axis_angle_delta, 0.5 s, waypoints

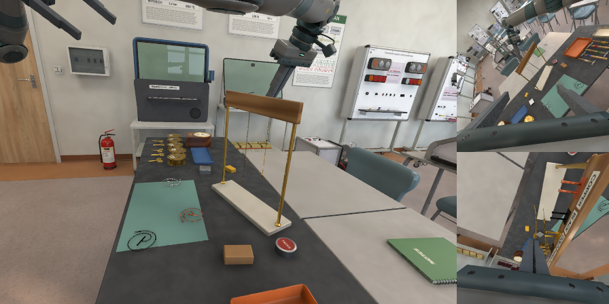R 817 -429 369, 21 44 -87, -90 44 0, 3. L 522 -8 529, 45 -67 -59, -88 -21 -44, 128. Camera 124 -671 424, 83 46 -33, 50 -86 7

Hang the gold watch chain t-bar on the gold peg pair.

right position: -0.3 -0.5 -0.1; rotation: -0.26 0.34 0.90 0.4; gripper: 0.0
left position: 0.0 0.0 0.0
